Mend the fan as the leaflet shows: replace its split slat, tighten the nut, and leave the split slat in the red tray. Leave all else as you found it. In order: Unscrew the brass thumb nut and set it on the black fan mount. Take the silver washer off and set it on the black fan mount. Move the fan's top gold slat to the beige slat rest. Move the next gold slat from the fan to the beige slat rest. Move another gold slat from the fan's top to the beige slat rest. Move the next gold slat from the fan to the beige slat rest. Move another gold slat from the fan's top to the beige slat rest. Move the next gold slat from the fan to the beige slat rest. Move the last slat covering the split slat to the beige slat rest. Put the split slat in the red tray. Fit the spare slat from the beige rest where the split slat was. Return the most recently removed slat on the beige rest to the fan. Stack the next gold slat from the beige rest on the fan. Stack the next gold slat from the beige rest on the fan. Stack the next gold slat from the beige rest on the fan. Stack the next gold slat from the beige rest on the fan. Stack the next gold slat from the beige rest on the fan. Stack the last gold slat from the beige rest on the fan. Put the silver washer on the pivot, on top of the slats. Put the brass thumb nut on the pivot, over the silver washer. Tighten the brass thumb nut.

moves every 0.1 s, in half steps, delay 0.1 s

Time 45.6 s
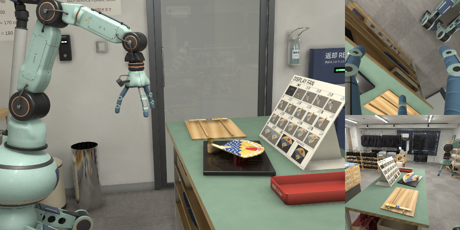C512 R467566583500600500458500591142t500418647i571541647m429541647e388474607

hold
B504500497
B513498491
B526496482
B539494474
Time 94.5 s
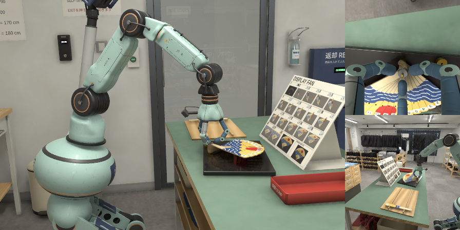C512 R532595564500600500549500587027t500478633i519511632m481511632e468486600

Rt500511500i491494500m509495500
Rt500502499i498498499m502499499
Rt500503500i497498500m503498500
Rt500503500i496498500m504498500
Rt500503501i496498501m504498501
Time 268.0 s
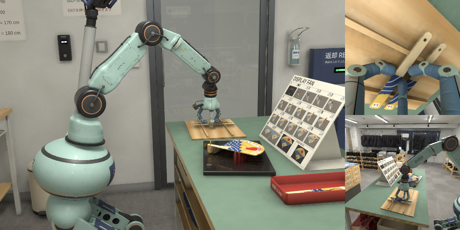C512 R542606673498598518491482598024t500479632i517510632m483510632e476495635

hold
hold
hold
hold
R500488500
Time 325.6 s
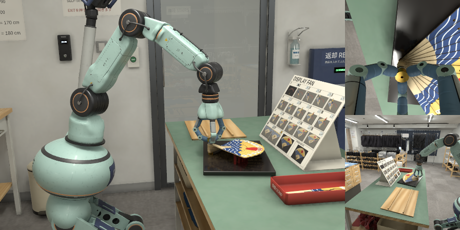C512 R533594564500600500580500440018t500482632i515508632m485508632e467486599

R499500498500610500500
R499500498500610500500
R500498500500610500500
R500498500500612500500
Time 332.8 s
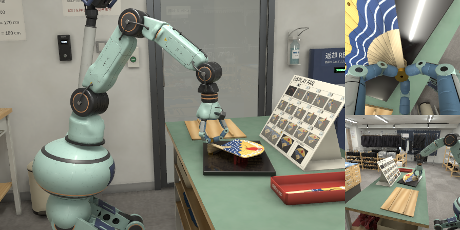C512 R532594564500600500402500518019t500482632i516505631m489513631e467486599

R501498502500516500500i483499490m508484490
hold
R500500500500500500500i482501490m507483490
hold
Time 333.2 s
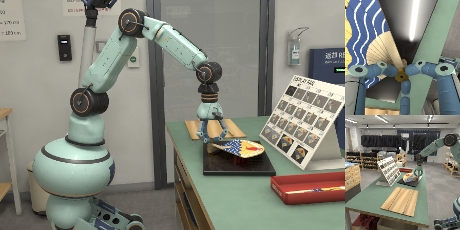C512 R532594564500600500404500530019t500482632i516504631m489514631e467486599

hold
Ri481502490m507481490
hold
Rt500507495i487501493m508489493
Rt500502499i496500499m502496499
Rt500499500i501500500m499501500
Rt500497500i503502500m497502500
Rt500495500i505503500m494503500
Rt500485502i516512505m481507505
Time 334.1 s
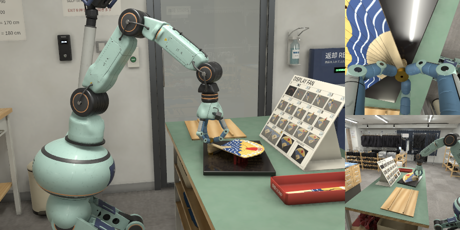C512 R532594564500600500404500529023t500479632i518506632m487515631e467486599

Rt500482510i519514513m478508513
Rt500481513i515512512m482505512
Ri510508509m488503509
Rt500495505
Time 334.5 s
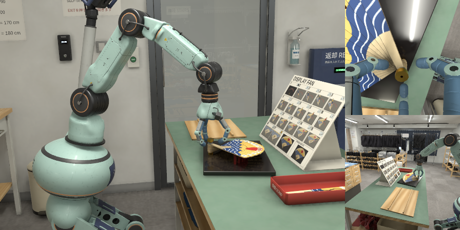C512 R532594564500600500404500530063t500461641i535519643m467522643e467486599

hold
Rm499500501
Rt500497500
R500500500
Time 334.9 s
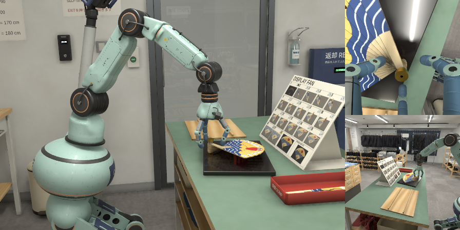C512 R532594564500600500404500530074t500456646i540522647m461523647e467486599

R500496500
R500484500
R498468501
R496454501
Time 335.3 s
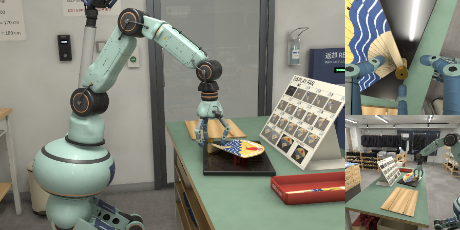C512 R532590564500600500404500530075t500454646i540522647m461523647e465485600

R494444502
R484432508
R471424514
R454426520
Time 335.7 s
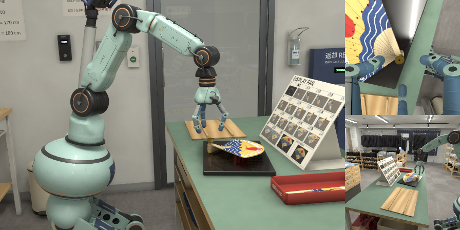C512 R530578565500600500404500530075t500454646i540522647m461523647e460481602

R443432526
R438438528
R440448527
R452460521
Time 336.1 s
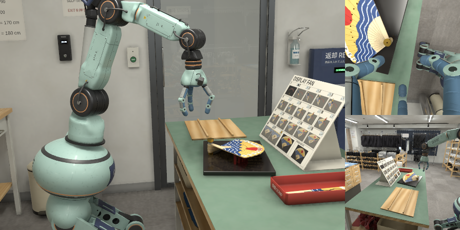C512 R518563570501600500404501530075t500454646i540522647m461523647e446474610

R469474513
R485490505
R496498501
hold
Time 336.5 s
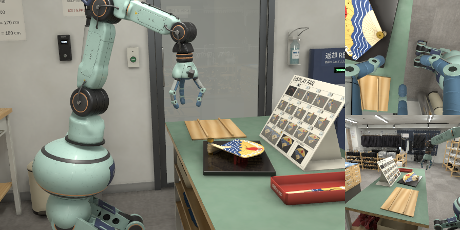C512 R511559573500600500404500530075t500454646i540522647m461523647e438471614

hold
hold
hold
hold
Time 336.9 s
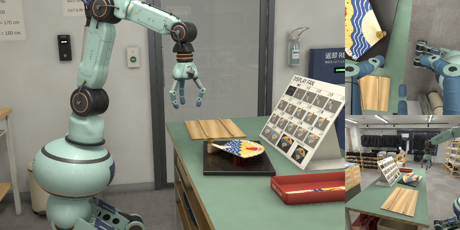C512 R512559573500600500404500530075t500454646i540522647m461523647e439471614

hold
hold
hold
hold
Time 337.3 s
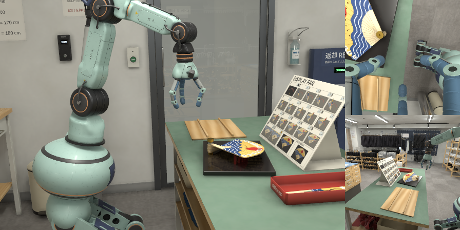C512 R512559573500600500404500530075t500454646i540522647m461523647e439471614

done
